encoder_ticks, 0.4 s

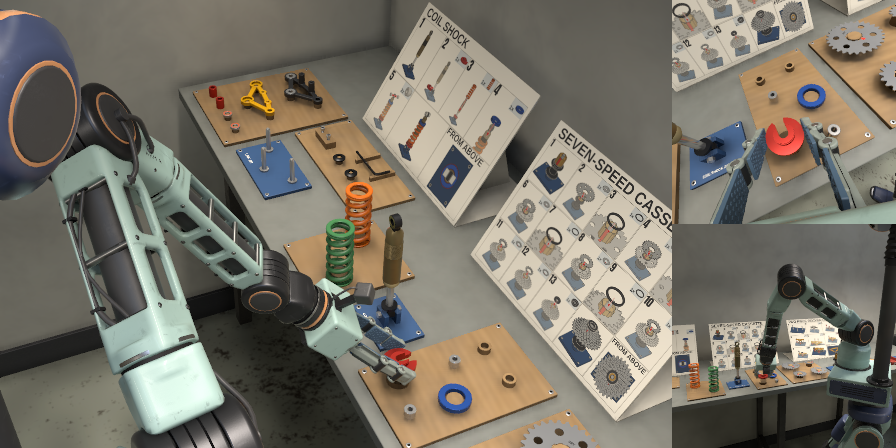R joints -53 54 -41 128 -85 13 -12, 484 -64 54, 39 -59 -71, -84 -55 0, 52. Torso joints 385. Base. Camera -369 -291 1053, 72 28 -64, 37 -93 1
1441,2657,1583,3503,1086,2194,1913,52,385,0,0,2048

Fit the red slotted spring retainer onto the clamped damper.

1515,2609,1663,3456,1228,2258,1742,40,386,0,0,2048
